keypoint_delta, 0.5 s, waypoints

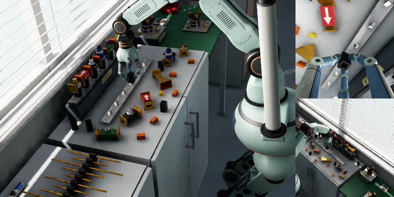R -154 911 1452, 1 100 0, -94 1 33, 23, tips 0 -19 145, 16 9 146, -18 9 146. Base. Camera 1002, -5 58 81, 100 9 0

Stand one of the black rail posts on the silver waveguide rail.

R466514472484501504512500496t500509496i486495493m514494494 B500500500
